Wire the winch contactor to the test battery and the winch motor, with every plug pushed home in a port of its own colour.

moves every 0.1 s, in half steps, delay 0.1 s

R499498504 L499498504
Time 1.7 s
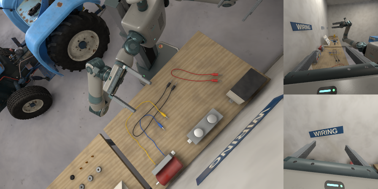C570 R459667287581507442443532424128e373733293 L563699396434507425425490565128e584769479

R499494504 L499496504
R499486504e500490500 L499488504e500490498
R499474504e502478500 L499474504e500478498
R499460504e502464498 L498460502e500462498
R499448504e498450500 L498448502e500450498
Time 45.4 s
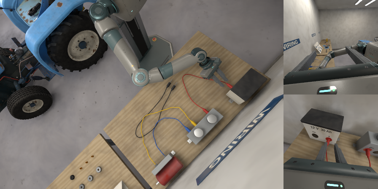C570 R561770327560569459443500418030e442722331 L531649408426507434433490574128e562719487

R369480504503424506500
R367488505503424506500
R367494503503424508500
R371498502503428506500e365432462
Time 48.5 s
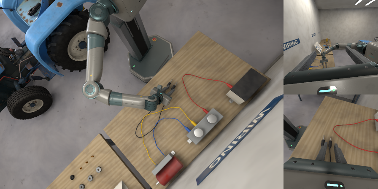C570 R482780328537578551580501440030e376710313 L531649408426507434433490574128e562719487

R519552529
R514546522
R509534517
hold
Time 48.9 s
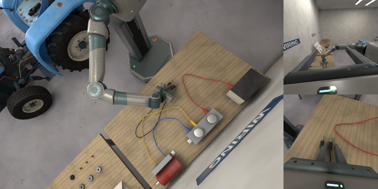C570 R485788331537578551581500441030e379713314 L531649408426507434433490574128e562719487

R501508506
hold
hold
R500498502
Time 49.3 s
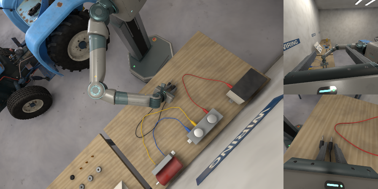C570 R485790332537578551581500441030e379714314 L531649408426507434433490574128e562719487

hold
R500496502500500500470
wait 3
R500492502500502498500
R502480500500504498500
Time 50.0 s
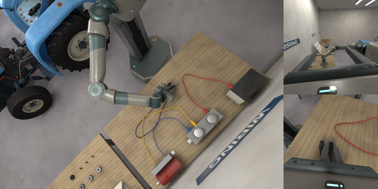C570 R485789332537578551581500441016e379714314 L531649408426507434433490574128e562719487

R510466488500518500500
R524454472500538500500
R537454454500558500500e479468495
R547460440500572500500
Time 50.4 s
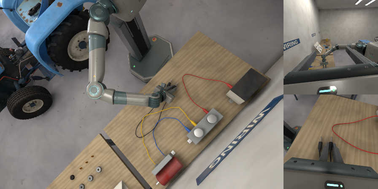C570 R487785329543578546573500431016e376711314 L531649408426507434433490574128e562719487

R552470431500578498500
R553478425500582498500
R553484425500582498500
R555486425500582498500
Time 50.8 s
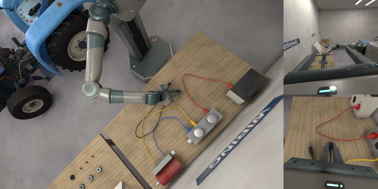C570 R496780317558578523537500407016e374707313 L531649408426507434433490574128e562719487

R553490425500582500500e532506497
R553490423500584498500
R549494424500584500500
R548494422498584498500
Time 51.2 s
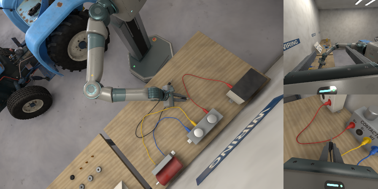C570 R504780305562578496493500400016e380708313 L531649408426507434433490574128e562719487

R547496422498584498500
R545498424498584498500
R540500431498578500500
R533498442498566500500
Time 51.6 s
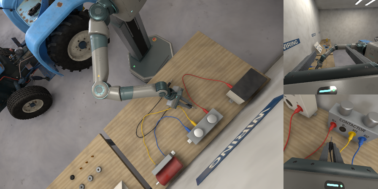C570 R512779292554578469450500414017e393714313 L531649408426507434433490574128e562719487

R526498458498548500500
R518500471
R510500484500514500500
R505498493
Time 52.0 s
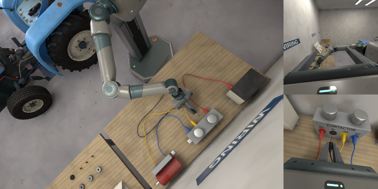C570 R516780285544578455430500429017e402717315 L531649408426507434433490574128e562719487

hold
hold
hold
R503498495
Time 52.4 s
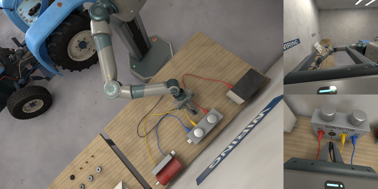C570 R517780284544578455428500430017e402717315 L531649408426507433433490574128e562719487

R507496491500502500500e518494501
R514496484
R519496481
R523498478
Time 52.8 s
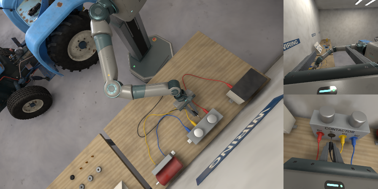C570 R518780282543578455428500431017e404716315 L531649408426507433433490574128e562719487

R525498476
R526496474
R528496473
R530496469
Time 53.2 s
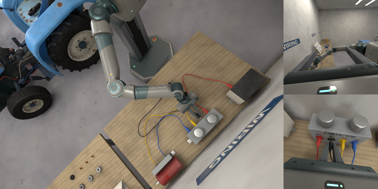C570 R522780278543579455428500431017e409716316 L531649408426507434433490574128e562719487

R531496467
R526496472
R515496481495502497500
R505496491
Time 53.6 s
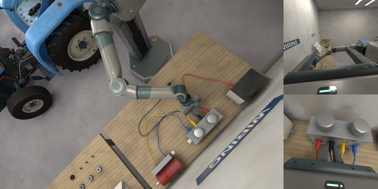C570 R524780276542580456428500431016e413715317 L530649409426507434433490574128e562719487

R494496501
R492496503
hold
hold
